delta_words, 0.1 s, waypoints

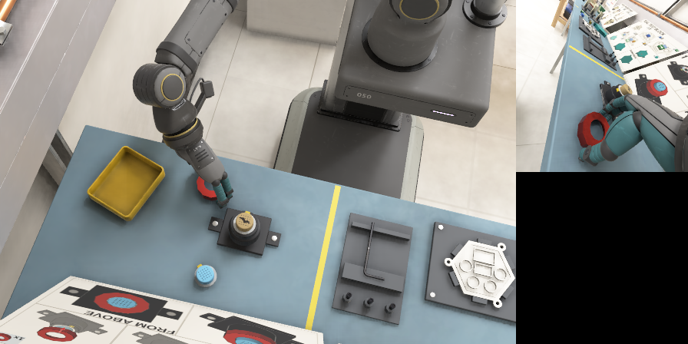R -59 914 397, 0 100 0, 60 0 -80, 59, tips 13 3 105, 18 75 105, 3 74 105. Base. Camera 929, 2 91 42, 100 -2 0

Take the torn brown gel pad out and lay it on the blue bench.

R open 9t499496500i500504500m500505500 B500500500
